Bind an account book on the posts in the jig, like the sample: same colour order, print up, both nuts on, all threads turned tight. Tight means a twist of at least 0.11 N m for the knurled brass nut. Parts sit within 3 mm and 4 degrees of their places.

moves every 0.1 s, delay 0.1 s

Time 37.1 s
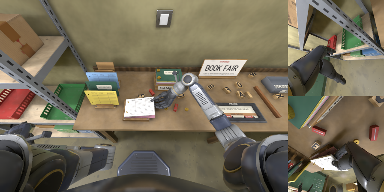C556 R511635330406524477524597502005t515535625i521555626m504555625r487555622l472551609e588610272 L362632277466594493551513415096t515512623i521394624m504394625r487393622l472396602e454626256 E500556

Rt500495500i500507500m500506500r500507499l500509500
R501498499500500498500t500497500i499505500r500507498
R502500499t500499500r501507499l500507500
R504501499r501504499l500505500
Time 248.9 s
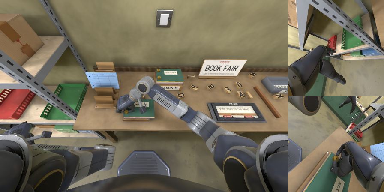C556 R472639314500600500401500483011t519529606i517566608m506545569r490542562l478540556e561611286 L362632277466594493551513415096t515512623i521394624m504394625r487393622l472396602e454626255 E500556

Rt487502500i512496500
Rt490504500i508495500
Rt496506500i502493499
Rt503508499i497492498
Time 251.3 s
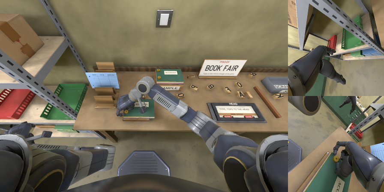C556 R472639314500600500401500483008t505531606i530562609m506545569r490542562l478540556e561611286 L362632277466594493551513415096t515512623i521394624m504394625r487393622l472396602e454626255 E500556

Rt507507498
Ri496494497
Rt507505498
Rt508505497i495494496
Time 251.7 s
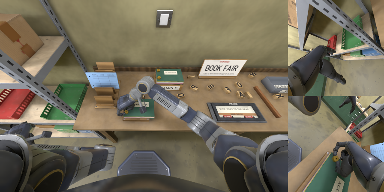C556 R472639314500600500401500483003t507534606i528559609m506545569r490542562l478540556e561611286 L362632277466594493551513415096t515512623i521394624m504394625r487393622l472396602e454626255 E500556

Rt508505497i494494496
Rt509505496i494494496
Rt508505496i494493496
Rt508506496
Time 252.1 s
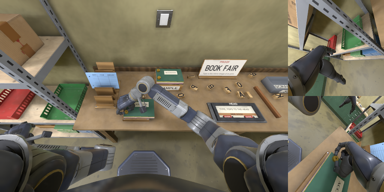C556 R472639314500600500401500483006t512533607i523563609m506545569r490542562l478540556e561611286 L362632277466594493551513415096t515512623i521394624m504394625r487393622l472396602e454626255 E500556

hold
Rt503498499i499499499
Rt502498499i499502499
Rt502497499i499504499
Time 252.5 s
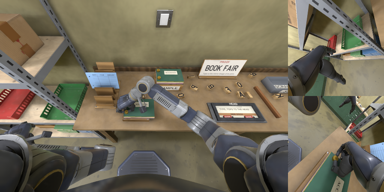C556 R472639314500600500401500483008t518531606i518563609m506545569r490542562l478540556e561611286 L362632277466594493551513415096t515512623i521394624m504394625r487393622l472396602e454626255 E500556

Rt500498500i501503500
Rt494499500i506501500
Rt488501500i510498500
Rt487502500i512496500
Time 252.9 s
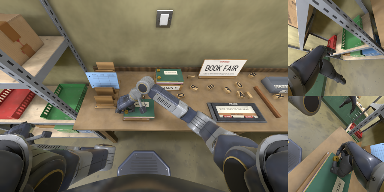C556 R472639314500600500401500483012t518529606i519567608m506545569r490542562l478540556e561611286 L362632277466594493551513415096t515512623i521394624m504394625r487393622l472396602e454626255 E500556

Rt491504500i507495500
Rt498506500i501493499
Rt504509499i496491498
Rt507509498i495491497
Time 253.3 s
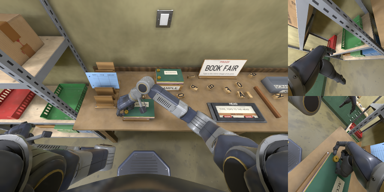C556 R472639314500600500401500483006t505532606i530561608m506545569r490542562l478540556e561611286 L362632277466594493551513415096t515512623i521394624m504394625r487393622l472396602e454626255 E500556

Rt507506498
Ri495494497
Rt508505497
Rt508505497i494494496
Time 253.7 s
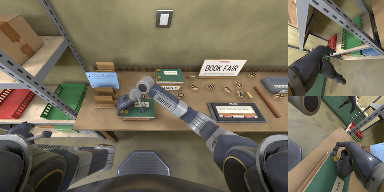C556 R472639314500600500401500483003t508534607i528559609m506545569r490542562l478540556e561611286 L362632277466594493551513415096t515512623i521394624m504394625r487393622l472396602e454626255 E500556

Rt508505496i494494496
Rt509506496i494494496
Rt508506496i495492496
Rt507506496i497492496
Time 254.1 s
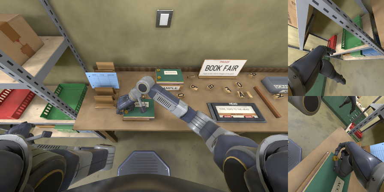C556 R472639314500600500401500483006t514533607i522563610m506545569r490542562l478540556e561611286 L362632277466594493551513415096t515512623i521394624m504394625r487393622l472396602e454626255 E500556

hold
Rt502498499i499501499
Rt502497499i500504499
Rt501497499
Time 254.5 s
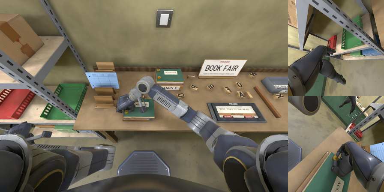C556 R472639314500600500401500483008t518531606i518563609m506545569r490542562l478540556e561611286 L362632277466594493551513415096t515512623i521394624m504394625r487393622l472396602e454626255 E500556

Rt496498500i504502500
Rt490500500i509499500
Rt487502500i512496500
Rt489504500i509495500
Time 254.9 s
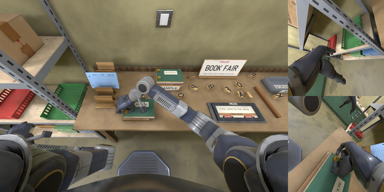C556 R472639314500600500401500483012t515528606i522567609m506545569r490542562l478540556e561612286 L362632277466594493551513415096t515512623i521394624m504394625r487393622l472396602e454626255 E500556

Rt495505500i503494499
Rt502508499i497492498
Rt506509498i495491497
Rt507507499i495493498
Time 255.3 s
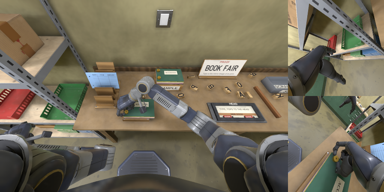C556 R472639314500600500401500483003t506534606i529559608m506545569r490542562l478540556e561611286 L362632277466594493551513415096t515512623i521394624m504394625r487393622l472396602e454626255 E500556

Rt507506498
Rt507505497
Rt508505497i495494496
Rt508506496i494494496
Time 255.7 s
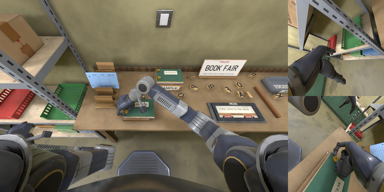C556 R472639314500600500401500483004t508534607i527560609m506545569r490542562l478540556e561611287 L362632277466594493551513415096t515512623i521394624m504394625r487393622l472396602e454626255 E500556

Rt509506496i494494496
Rt508506496i495493496
Rt507506496i496492496
hold
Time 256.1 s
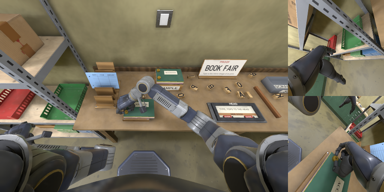C556 R472639314500600500401500483006t515533607i521563610m506545569r490542562l478540556e561611286 L362632277466594493551513415096t515512623i521394624m504394625r487393622l472396602e454626255 E500556

Rt503499499i499500499
Rt502498499i500503499
Rt502497499i500504499
Rt498497500i502503500
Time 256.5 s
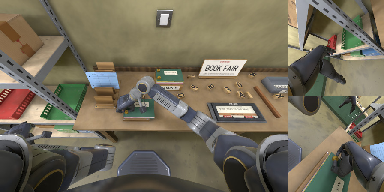C556 R472639314500600500401500483009t519531606i518564609m506545569r490542562l478540556e561611286 L362632277466594493551513415096t515512623i521394624m504394625r487393622l472396602e454626255 E500556

Rt492499500i506501500
Rt488501500i511498500
R501500500t487503500i511496500
Rt493504500i506494500
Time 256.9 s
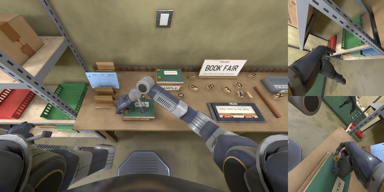C556 R472639314500600500401500483012t512529606i524566609m506545569r490542562l478540556e561611286 L362632277466594493551513415096t515512623i521394624m504394625r487393622l472396602e454626255 E500556

Rt500507499i500492498
Rt505509498i495491497
Rt506509498i495491497
Rt506506499i495494498
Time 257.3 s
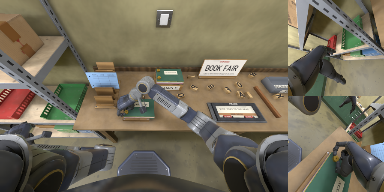C556 R472639314500600500401500483003t507534606i529559608m506545569r490542562l478540556e561612286 L362632277466594493551513415096t515512623i521394624m504394625r487393622l472396602e454626255 E500556

Rt507505498i495494497
Rt508505497
Rt508505497i495494496
Rt508506496i494493495
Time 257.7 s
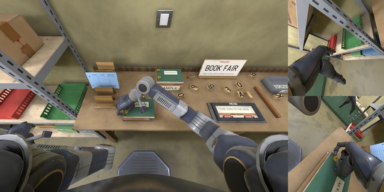C556 R472639314500600500401500483004t509534607i527561609m506545569r490542562l478540556e561611286 L362632277466594493551513415096t515512623i521394624m504394625r487393622l472396602e454626255 E500556

Rt508506496
Rt507506496i495492496
Rt506506496
hold
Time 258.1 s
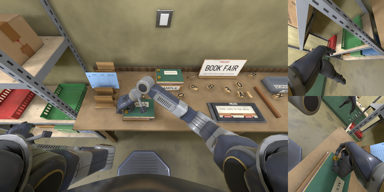C556 R472639314500600500401500483007t516532607i520563609m506545569r490542562l478540556e561611286 L362632277466594493551513415096t515512623i521394624m504394625r487393622l472396602e454626255 E500556

Rt502498499i499501499
Rt501497499i499504499
Rt499497500i500504500
Rt495498500i505502500
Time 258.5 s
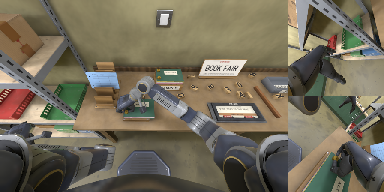C556 R472639314500600500401500483010t519530606i517564609m506545569r490542562l478540556e561611286 L362632277466594493551513415096t515512623i521394624m504394625r487393622l472396602e454626255 E500556

Rt489500500i510499500
Rt487502500i512496500
Rt490504500i508495500
Rt497506500i502494499
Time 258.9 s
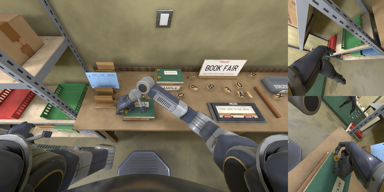C556 R472639314500600500401500483011t509529606i527565609m506545569r490542562l478540556e561612286 L362632277466594493551513415096t515512623i521394624m504394625r487393622l472396602e454626255 E500556

Rt504509499i497492498
Rt506510498i494491497
Rt506506498
Rt507505498
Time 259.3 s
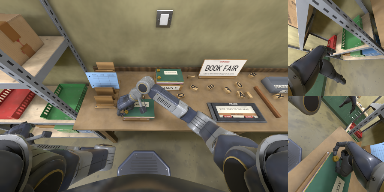C556 R472639314500600500401500483002t507535606i528560609m506545569r490542562l478540556e561611286 L362632277466594493551513415096t515512623i521394624m504394625r487393622l472396602e454626255 E500556

Ri496493496
Rt507505497i495494496
Rt508506497i495494496
Rt508506496i494493496
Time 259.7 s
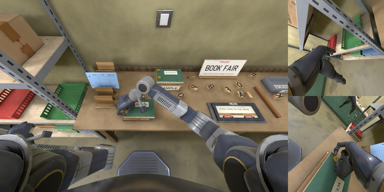C556 R472639314500600500401500483005t510533607i526561609m506545569r490542562l478540556e561611286 L362632277466594493551513415096t515512623i521394624m504394625r487393622l472396602e454626255 E500556

Rt508506496
Rt507506496i496492496
hold
Rt502499499i498500499
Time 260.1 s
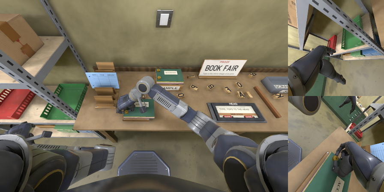C556 R472639314500600500401500483007t517532607i519563609m506545569r490542562l478540556e561611286 L362632277466594493551513415096t515512623i521394624m504394625r487393622l472396602e454626255 E500556

Rt502497499i500503499
Rt501497499i500504499
Rt497498500i503503500
Rt491500500i508500500
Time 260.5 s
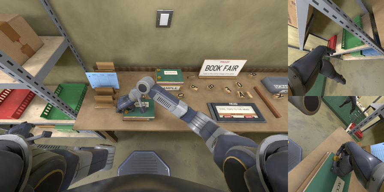C556 R472639314500600500401500483011t519529606i518565608m506545569r490542562l478540556e561611286 L362632277466594493551513415096t515512623i521394624m504394625r487393622l472396602e454626255 E500556

Rt487502500i511497500
Rt488503500i510496500
Rt494504500i504494499
Rt501507499i499492498
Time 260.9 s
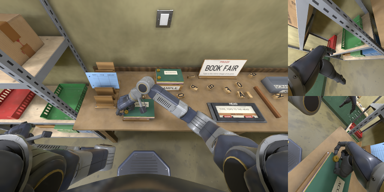C556 R472639314500600500401500483009t507530606i528564609m506545569r490542562l478540556e561612286 L362632277466594493551513415096t515512623i521394624m504394625r487393622l472396602e454626255 E500556

Rt506509498i495490497
Rt507507499
Ri495494498
Rt507505498i495494497
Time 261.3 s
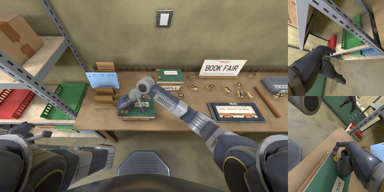C556 R472639314500600500401500483002t507535606i529559608m506545569r490542562l478540556e561611286 L362632277466594493551513415096t515512623i521394624m504394625r487393622l472396602e454626255 E500556

Rt508505497i495494496
Rt508505497i495494496
Rt508506496i494494496
Rt508506496i494493496
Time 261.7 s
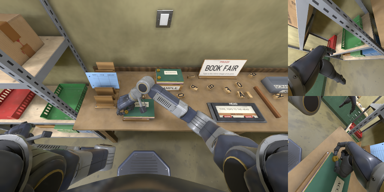C556 R472639314500600500401500483005t511533607i526562609m506545569r490542562l478540556e561611286 L362632277466594493551513415096t515512623i521394624m504394625r487393622l472396602e454626255 E500556

Rt508506496i495492496
Rt507506496
Rt505506496
Rt503503497i500496497
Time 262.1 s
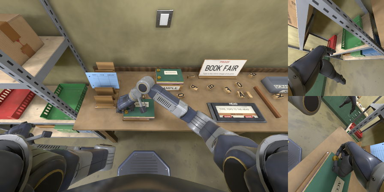C556 R472639314500600500401500483007t516532607i518563609m506545569r490542562l478540556e561611286 L362632277466594493551513415096t515512623i521394624m504394625r487393622l472396602e454626255 E500556

Rt503499499i500502499
Rt503496500i499504500
hold
Ri500502500
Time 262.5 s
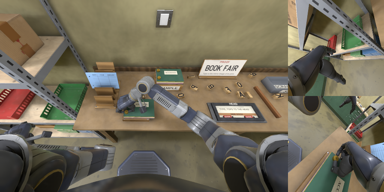C556 R472639314500600500401500483011t519529606i517566609m506545569r490542562l478540556e561611286 L362632277466594493551513415096t515512623i521394624m504394625r487393622l472396602e454626255 E500556

Rt500499500i501501500
Rt499500500
Rt499500500i499500500
Rt498499500i499500499m500499504r500499502l500500501
Rt499498500r500498504l500500502
Rt499501500i500497499m500499504l501499503
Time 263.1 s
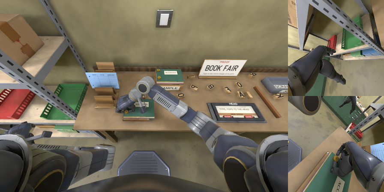C556 R472639314500600500401500483014t518527606i517567608m506544571r490541563l478540557e561612286 L362632277466594493551513415096t515512623i521394624m504394625r487393622l472396602e454626255 E500556

R500500499t500505500i501495500
Rt500505500r500500501
Ri500495500m500500501
R500499499t500502499i500496498
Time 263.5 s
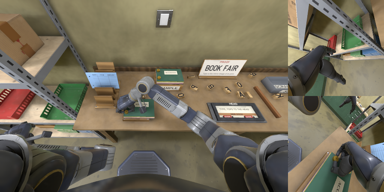C556 R472639314500600500401500483009t517530607i518563608m506544574r490540566l479539559e561612286 L362632277466594493551513415096t515512623i521394624m504394625r487393622l472396602e454626255 E500556

Rt501509495i502490494m500500497r500500497l500500498
Rt502516492i503484490
Rt502517492m500500497r500500497l501500497
Rt502518491i503483490m500500497r500500497
R501499499500505500500i504482490m500500497r500500497l501501498
